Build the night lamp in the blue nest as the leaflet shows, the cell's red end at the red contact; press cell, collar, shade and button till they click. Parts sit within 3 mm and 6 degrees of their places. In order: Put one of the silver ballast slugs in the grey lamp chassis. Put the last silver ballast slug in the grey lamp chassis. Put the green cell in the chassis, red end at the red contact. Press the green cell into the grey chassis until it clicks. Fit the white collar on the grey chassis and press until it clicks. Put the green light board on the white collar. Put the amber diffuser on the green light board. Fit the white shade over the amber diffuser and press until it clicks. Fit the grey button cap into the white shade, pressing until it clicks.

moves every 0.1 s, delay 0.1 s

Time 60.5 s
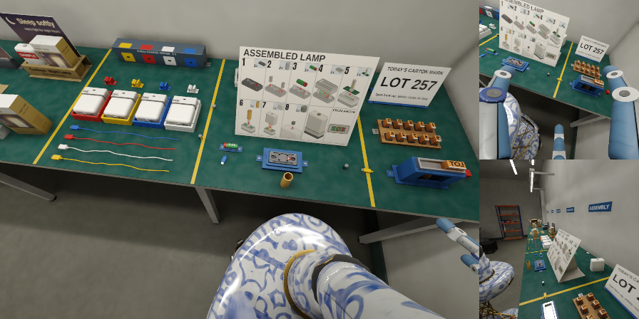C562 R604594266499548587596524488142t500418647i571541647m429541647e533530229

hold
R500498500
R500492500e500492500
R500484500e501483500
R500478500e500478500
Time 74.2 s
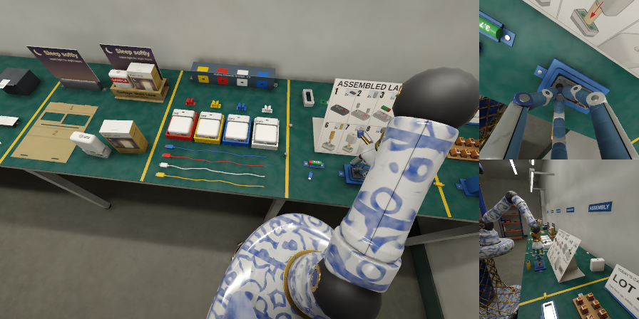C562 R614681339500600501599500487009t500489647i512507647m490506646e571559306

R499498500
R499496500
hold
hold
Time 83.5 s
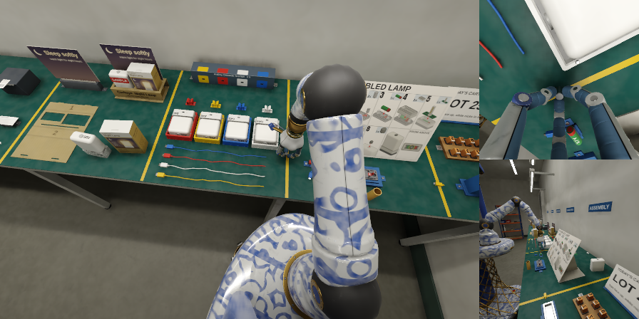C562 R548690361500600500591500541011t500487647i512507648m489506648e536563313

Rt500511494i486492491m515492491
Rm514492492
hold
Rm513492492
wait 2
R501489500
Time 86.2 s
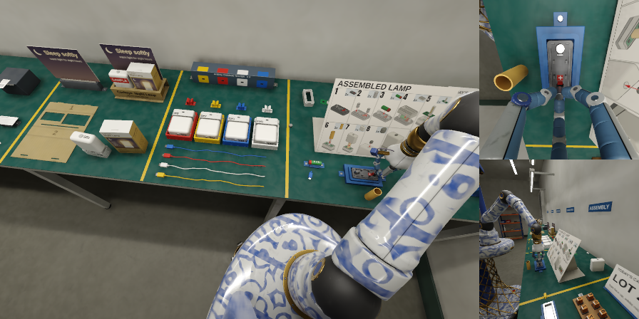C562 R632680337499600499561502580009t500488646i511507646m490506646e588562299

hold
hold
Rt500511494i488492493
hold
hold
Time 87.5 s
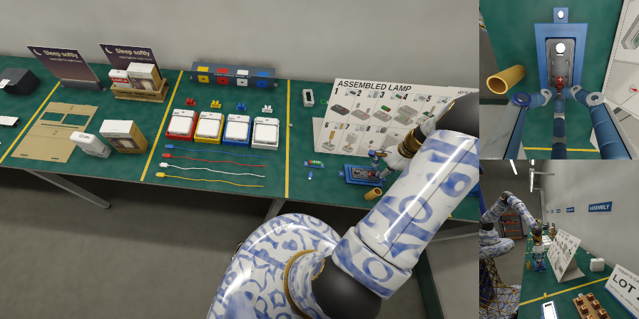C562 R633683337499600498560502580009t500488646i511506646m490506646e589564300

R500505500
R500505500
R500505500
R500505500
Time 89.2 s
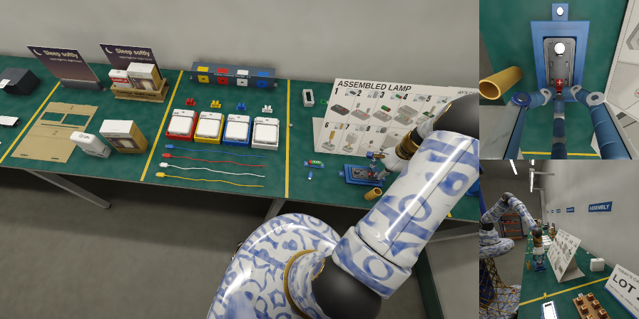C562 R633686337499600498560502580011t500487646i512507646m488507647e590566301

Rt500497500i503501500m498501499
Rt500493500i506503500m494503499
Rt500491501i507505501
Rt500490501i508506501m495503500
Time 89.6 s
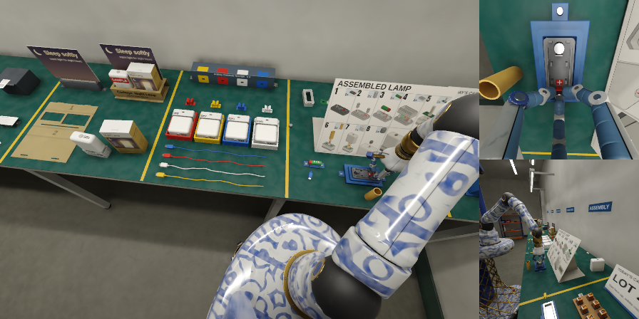C562 R633686337499600498560502580015t500485645i514507645m485509646e590566301

Rt500490502i508506502
Ri507505502
Rt500499501i507505503
Rt500503500
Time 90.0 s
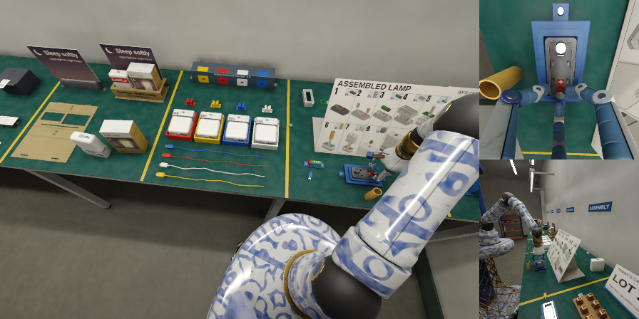C562 R633686337499600498560502580028t500475647i517510645m482511646e590566301

Rt500504500i507505504
hold
R500499501t500497500i512508504m496502500
R499491501t500492500i517511503m493504500
R497482502501499499500i517511502
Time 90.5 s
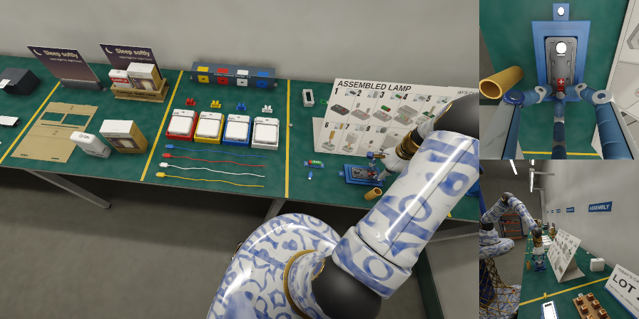C562 R633685337499600498560502580028t500478647i519511646m481511646e590566301

R486477504505497497500i505502500
R472479508510493494500i496497499
R455486512518489488500i492495499
R443493514524486483500i494496499
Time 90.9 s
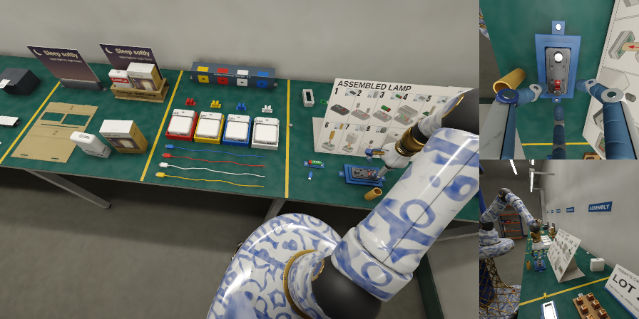C562 R629678338502600504558496582048t500471647i533519648m475514646e584557296

R439496513519485484500
R440498515507484490500
R442501519491484500500
R444502520478484509500
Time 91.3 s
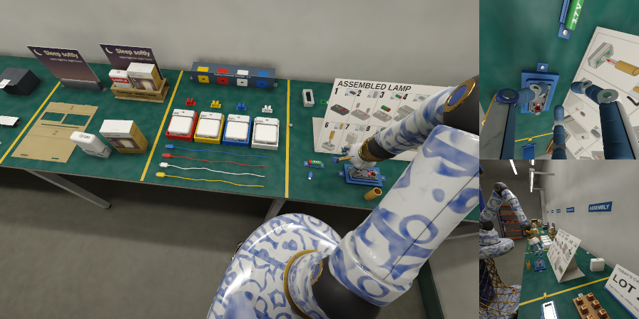C562 R602675346519593532533463587043t500471647i526515647m475515646e571546292

R451504517475487511500
R461507514479490509500
R475511509488493506500
R488512504495497503500
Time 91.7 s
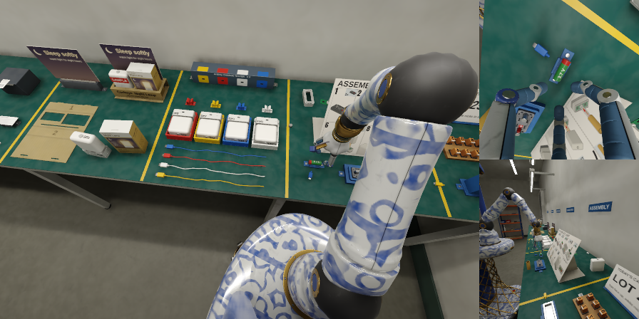C562 R581677352503600505517495598043t500471647i526515647m475515646e558552303

R496508501499499501500
hold
hold
hold
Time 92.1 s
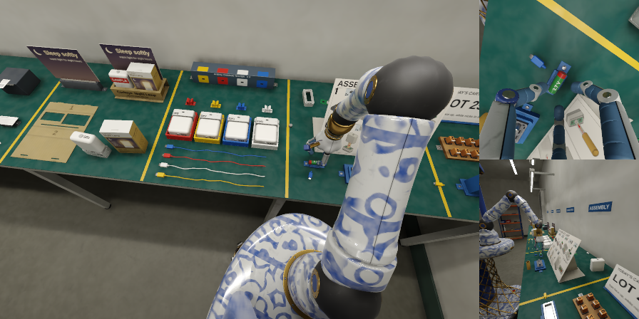C562 R577681353501600500514500599043t500471647i526515647m475515646e558555306

hold
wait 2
R500505500500499501500
R500511500
R501517500500499500500
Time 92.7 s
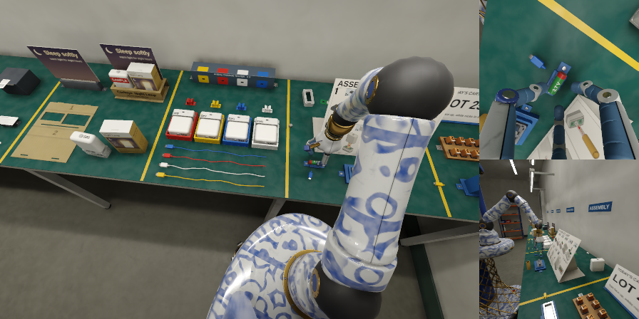C562 R577682353500600500513500599043t500471647i526515647m475515646e558555307

R501521500
R500518499
R500513499
R500506499
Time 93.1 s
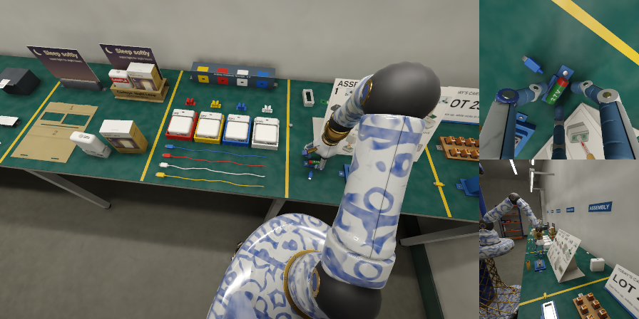C562 R577690353500600500512500599043t500471647i526515647m475515646e560560310

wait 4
R500500500
hold
hold
R500500500t500506500i494497500m504497501
R500501500t500512500i489494500m509495501
Rt500512500i489494500m510494500
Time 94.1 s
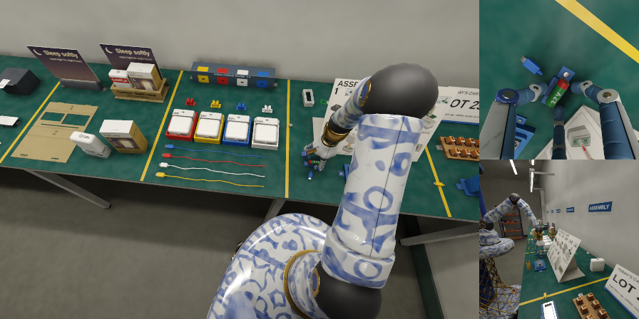C562 R577691353500600500512500599041t500472647i525514647m475514647e560561311

Rt500502499i496498498m504498498
Rt500505497i493495496m507496496
Rt500510494i488492492m512493493
Rt500513494i486491492m514491492
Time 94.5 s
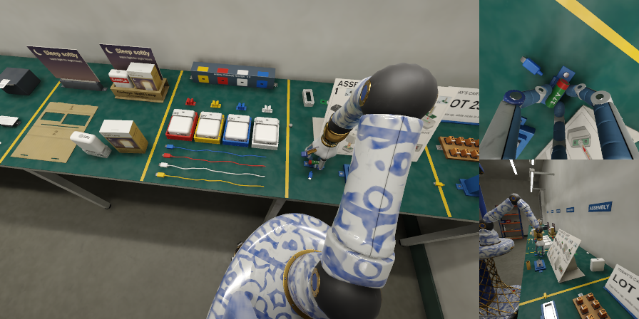C562 R577691353500600500512500599024t500479646i516510646m483510646e560561311

Rm511492494
Rt500512495m508493495
hold
R500498500
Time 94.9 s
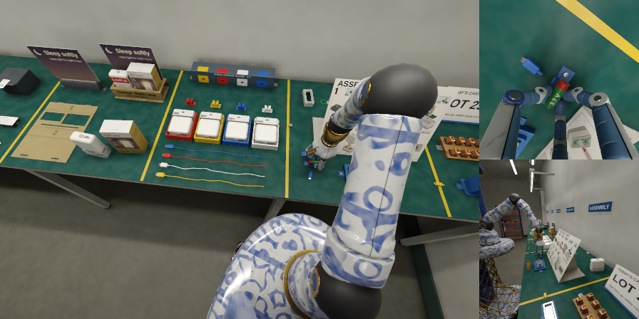C562 R577691353500600500512500599014t500480646i509509643m491509643e560561311

R501489500
R502479500500502500500
R508475497500512500500
R515477495500525500500
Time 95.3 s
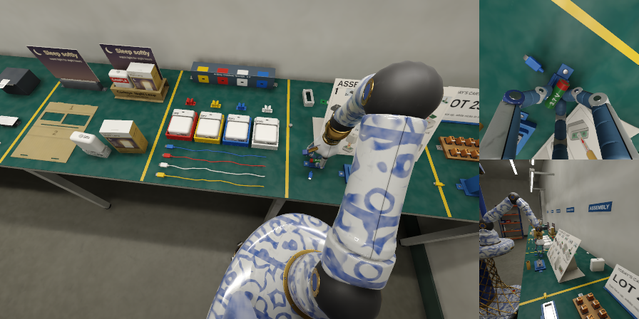C562 R578687353500600500513500599014t500480646i508509643m491509642e560559309

R520483493500535500500
R524488492500541499500
R524492491499544499500
R523494492500545499500e493502503
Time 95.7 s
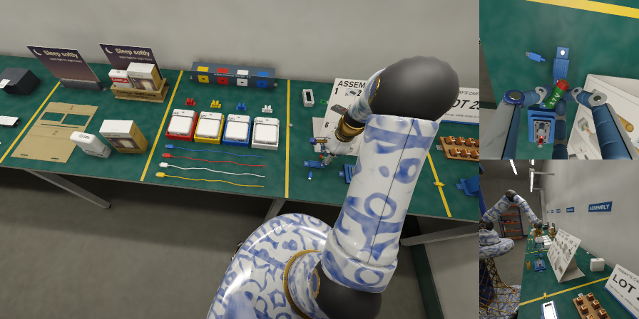C562 R586679350500600500557499582014t500480646i508509642m491509642e558555306

R523495492500545499500
R522496492500544499500
R521496492500544499500
R521496492500544499500
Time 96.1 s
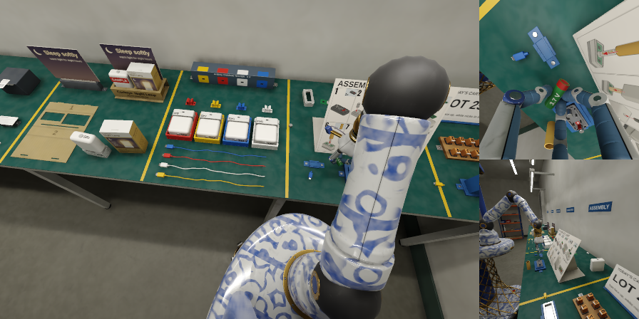C562 R595677347501600500596499529014t500480646i508509642m491509642e557556307

R521497492500544498500
R521497492500544498500
R521497493501544499500
R521496493501544499500
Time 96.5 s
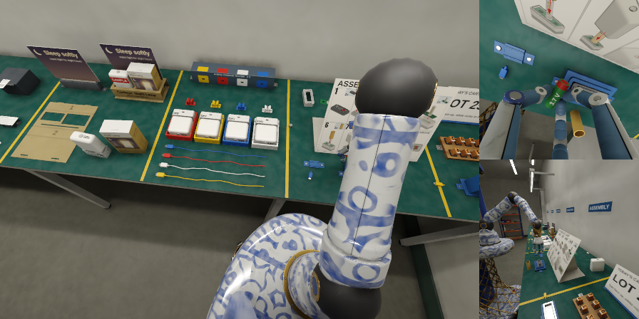C562 R604676343502600499594498465014t500480646i508509642m491509642e556558309

R522497492501544499500
R522498491500544499500
R523499491500544498500
R523501492501543498500
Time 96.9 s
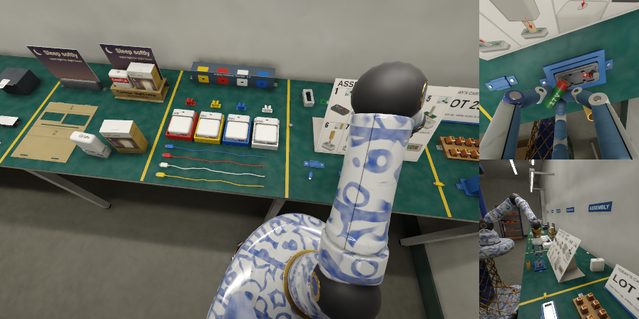C562 R614674340501600499553499415014t500480646i508509642m491509642e557562312

R520505492501539499500
R517510493501532499500e506517510
R512513496500521499500e505517510
R506514498500510499500e504513507
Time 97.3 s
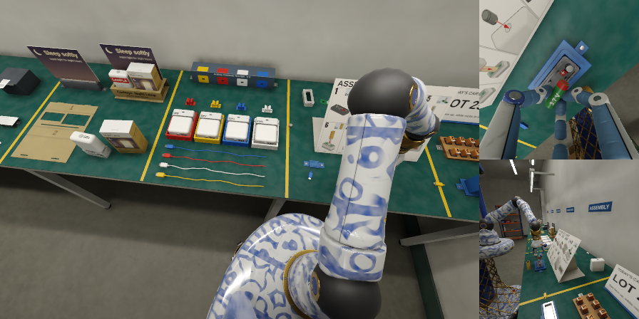C562 R622677337502600499498499400014t500480646i508509642m491509642e559568316

R502509499
R500504499500501500500
hold
hold
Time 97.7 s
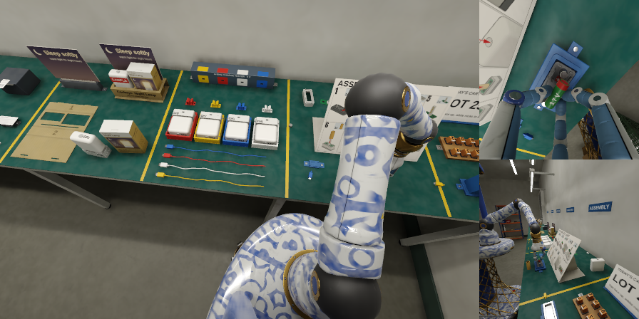C562 R624681337502600499489499401014t500480646i508509642m491509642e560571318

R500499500
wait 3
R499500501501500502500
R498501502501500505500
R498501502500500506500
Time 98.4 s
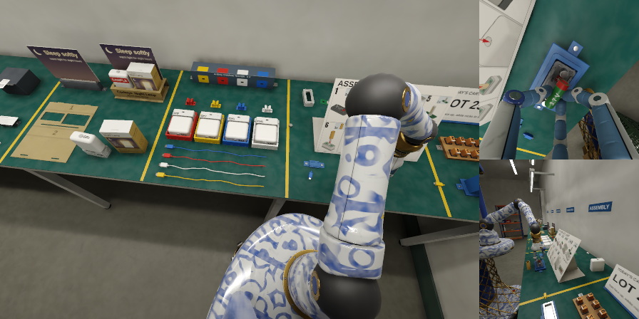C562 R624681337501600499489499401014t500480646i508509642m491509642e560571318

R498502501500500506500
R498502501501500507500
R500502501501501509500
R501502500501501508500
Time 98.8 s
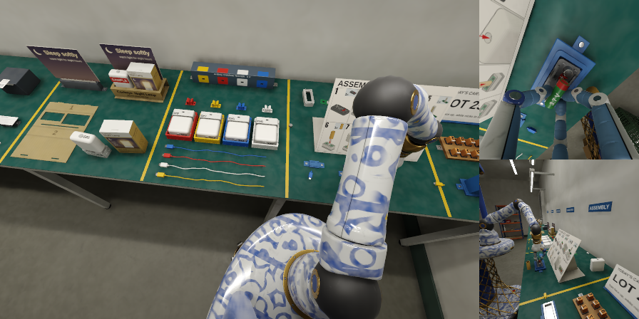C562 R623681337492600500489499401014t500480646i508509642m491509642e565572317

R501503500501500504500
R501502499
R502502499500500501500
R502501500500500500500
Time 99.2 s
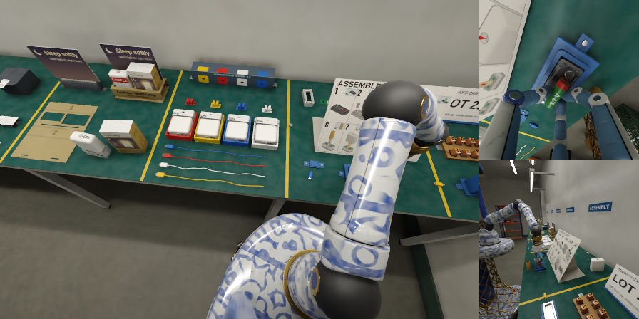C562 R623682338485599501489499401014t500480646i508509642m491509642e569574317

R501501500500500499500
R500500500500500496500
R499501500499500493500
R499502500499500491500
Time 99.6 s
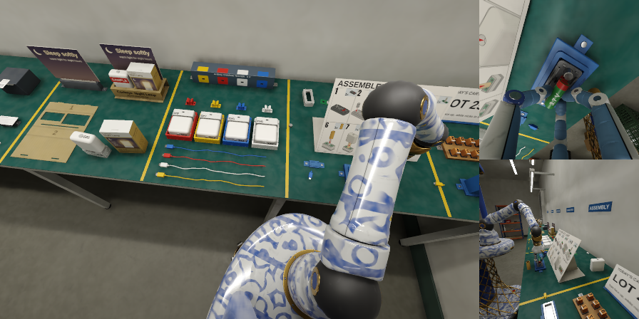C562 R623683337487599500489499401013t500480646i508509642m491508642e569574317

R499502500499500491500
R499503500499500493500
R499504500499500495500
R499504500
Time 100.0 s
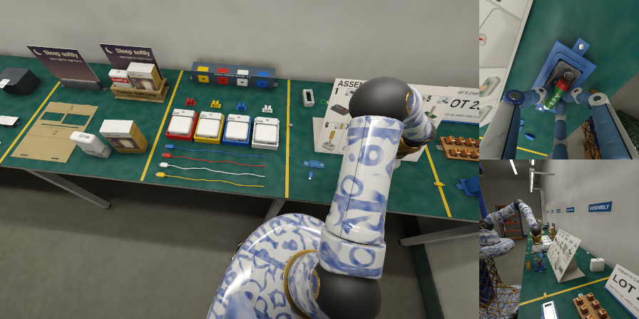C562 R623684338499600499489499401013t500480646i508509642m492508642e562573318

hold
hold
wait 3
Rt500506498i498496499m503497499
Rt500501500i499500500m501500500
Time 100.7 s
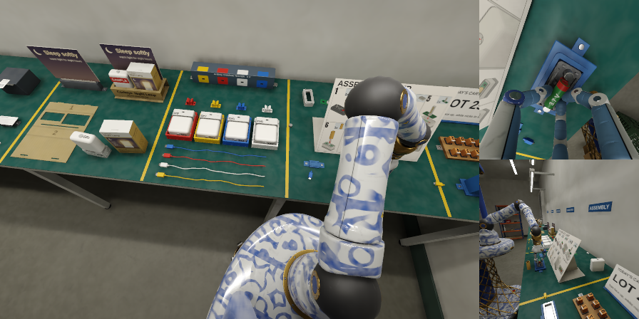C562 R623685338501600499488499401013t500480646i507509642m492508642e561574319

Rt500499500i501500500m499500500
Rt500498500i502500500m498500500
Rt500498500i503501500m497501500
Rt500497500i503501500m497501500
Rt500497499i505502500m495502500
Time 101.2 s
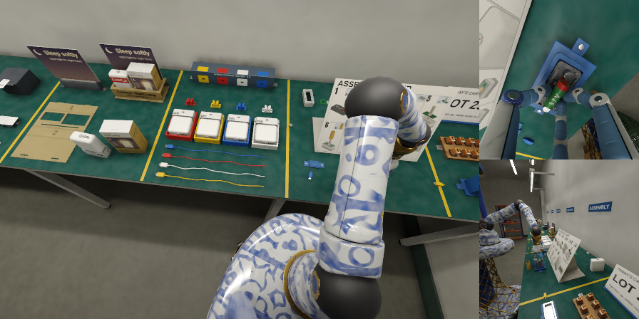C562 R623685338501600499488499401017t500477646i508510642m491510642e561574319

Rt500498499
Ri502501500m496502500
hold
hold
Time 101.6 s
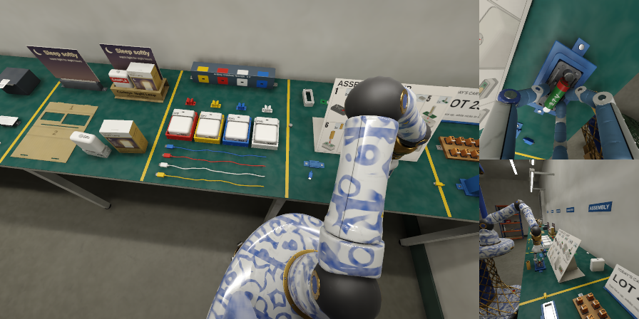C562 R623685338501600499488499401024t500475646i513512642m487511642e561574319

Rm500500501
Rm501499500
hold
Rm501499500
R500497500t500502501i505498504m495499504
R500490500
R501487501t500503501m497499504
R501489502501500501500t500504500i499498501m501499501
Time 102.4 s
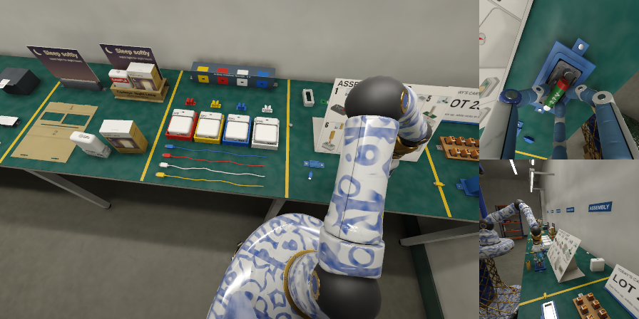C562 R623683337501600499488499401027t500476646i516511645m483511645e561573318

R501493503t500505500i497498500m503498500
Rt500505500i497498500m504497500
R500499500500500501500t500504500i497498500m504498500
R500500500t500505500i497498500m504498500
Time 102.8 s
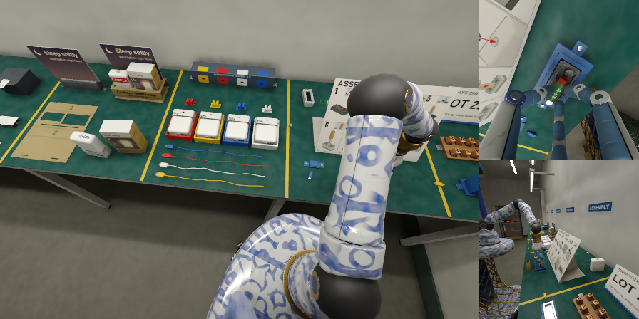C562 R623680338500600500489500401021t500481646i515509646m484509646e561571317

Rt500505500i497498500m504498500
Rt500504500i496498500m504498500
Rt500505500i496498500m504498500
Rt500505500i496498500m504497500
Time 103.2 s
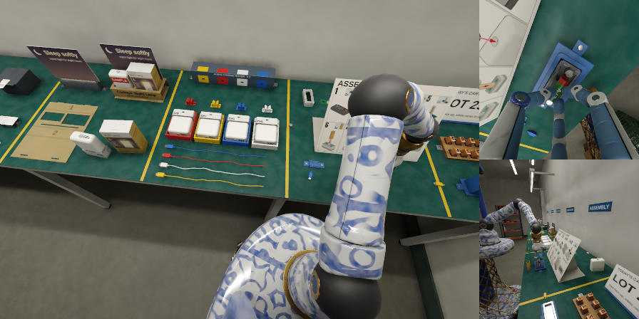C562 R623680338499600500489499401011t500487646i512507646m488507647e561571317

Ri496498500m504497500
Rt500505500i496498500m504497500
Rt500505500i496497500m505498500
R500502500i496497500m504498500
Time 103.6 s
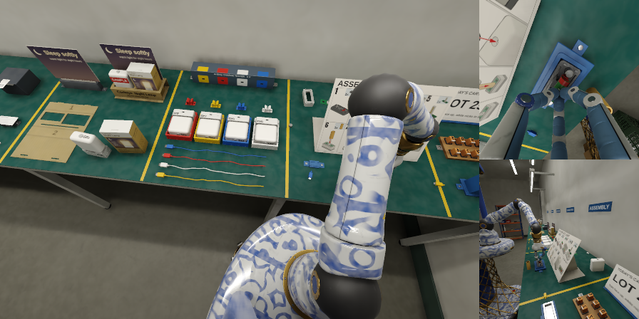C562 R623680338499600500489499401002t500492647i508505647m492504647e561571317

R500505500t500504498i495497497m506496497
R500506500t500505497i494496496m507496496
R500506500i494496496
R500505500i494496497m507496496
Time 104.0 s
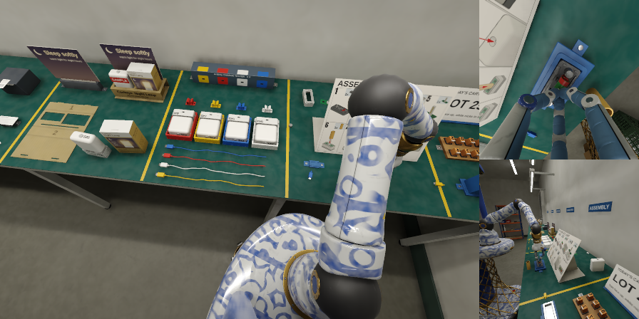C562 R623681338499600500488499401000t500493647i507504647m494504648e562572318

R500505500t500505498
R500506500
R500507501
R500508501m506497497
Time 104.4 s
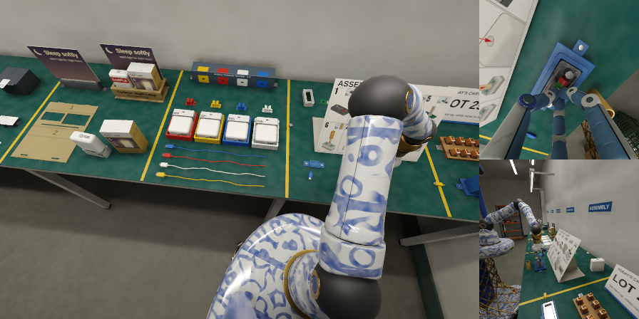C562 R623682338499600500488500401000t500493647i507504647m494503647e562572318

hold
hold
R500508501t500505497
Ri494497497
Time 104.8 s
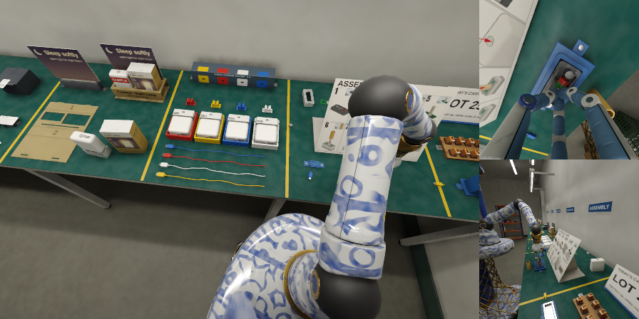C562 R623682339499600500488500401000t500493647i507503647m494503647e562572318

Ri495498498
Rt500504498
R500503501t500498500i500501500m501501500
R500494501t500474505i521513505m479513505
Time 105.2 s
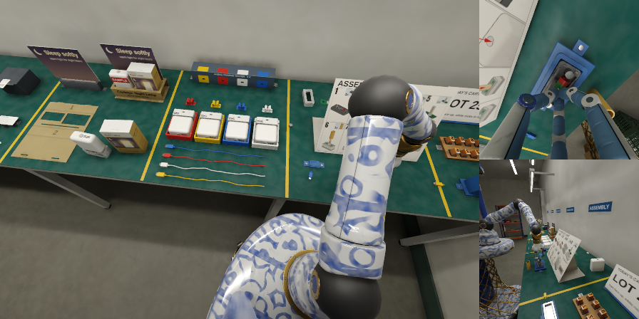C562 R623682339499600500488500401000t500493647i507503646m494503647e562572318

R502484500500497497500t500448503i545527503m454527503
R504476499500493491500t500447500i551530499m448530499
R506477499498487484500t500460495i538522496
R509481499495481477500m481511495
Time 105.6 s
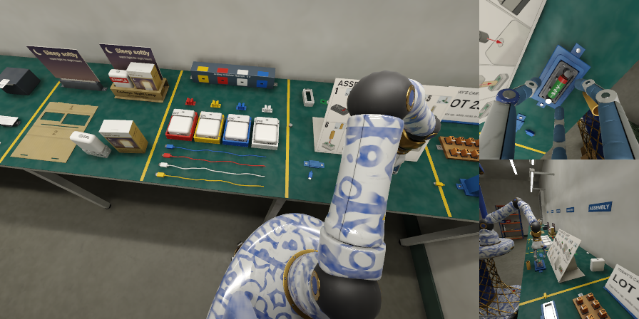C562 R624676338505600500493500400081t500449651i541524651m459524652e558568316

R511485499492478473500
R511487499490477470500t500498499i502501499m498501499
R510489499489479472500
R509490499489482475500
